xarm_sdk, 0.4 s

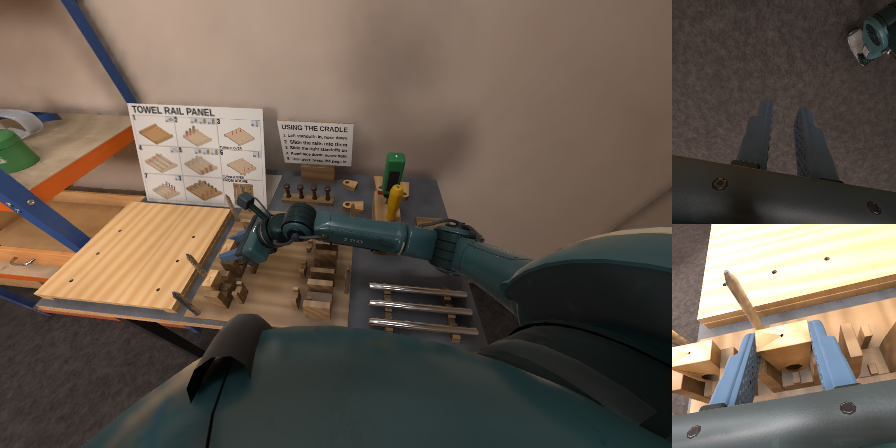R 485 99 95, 37 77 -51, 90 -43 -1, 41. L 288 418 167, -1 1 -100, -71 -70 0, 20. Base. Head -20 48. Camera 103 -27 528, 63 -23 -74, -34 -94 0
right.set_servo_cartesian([485.0, 98.5, 94.9, -179.0, -59.0, 63.4])
right.set_gripper_position(317)
left.set_servo_cartesian([287.7, 418.1, 166.6, 179.8, 0.7, -45.2])
left.set_gripper_position(151)
base.move(0.0, 0.0, 0.0)
head.move(-20.0, 47.9)

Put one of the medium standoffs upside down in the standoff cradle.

right.set_gripper_position(434)
left.set_servo_cartesian([287.8, 418.2, 166.5, 179.7, 0.7, -45.2])
base.move(-0.2, 0.3, 0.0)
